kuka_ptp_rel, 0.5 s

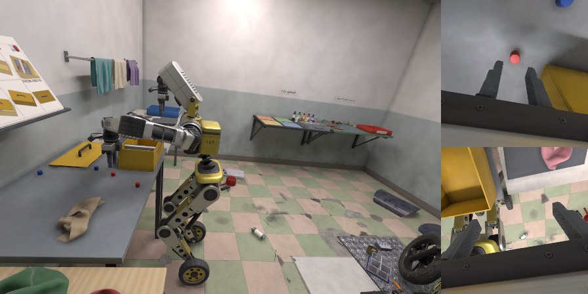R joints 169 76 -126 123 -51 115 -130, 254 -320 1081, 0 0 -100, 0 -100 0, 110. L joints 115 40 -117 106 -74 76 57, 428 169 892, 0 0 -100, -4 -100 0, 36. Torso joints 318. Base. Camera 70 1156 1400, -17 -92 -35, -98 13 13

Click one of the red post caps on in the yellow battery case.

L: PTP_REL {A1 -1.08, A2 -0.14, A3 -0.46, A4 0.00, A5 -1.03, A6 -1.01, A7 0.25}
